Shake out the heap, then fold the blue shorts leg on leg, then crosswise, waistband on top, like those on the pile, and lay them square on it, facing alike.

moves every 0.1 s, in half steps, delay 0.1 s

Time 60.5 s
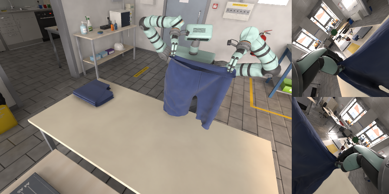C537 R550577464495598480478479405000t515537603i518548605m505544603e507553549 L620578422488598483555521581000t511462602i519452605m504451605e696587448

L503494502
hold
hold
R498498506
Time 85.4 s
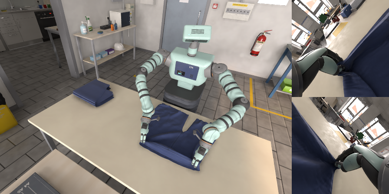C537 R510694393494597476475475406000t515537603i518548605m504544603e503625491 L582694357496600494554507584000t511462602i518452605m504451605e656634421

Lt502518503i500489501m500490501
Lt502520503i499488501m500490501
Lt501516501m500494500
Lt500506500i500497500m500498500
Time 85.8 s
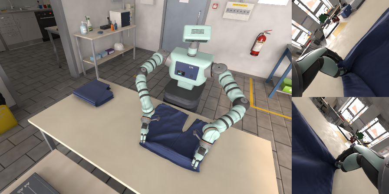C537 R510694393494597476475475406000t515537603i518548605m504544603e503625492 L582694357496600494554507584024t513478605i518442606m504441606e656634421

Lt500501500i500501500
Lt500503500i500498500m500497500
Lt500510500i500492500m500491500
Lt500513500i500488500m500488500
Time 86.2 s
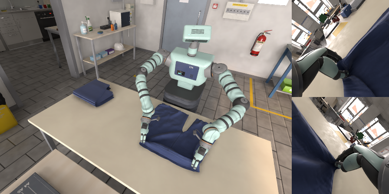C537 R510694393494597476475475406000t515537603i518548605m504544603e503625492 L582694357496600494554507584033t513483604i518438606m504438605e656634421

Lt500513500
hold
Lt500502500
hold
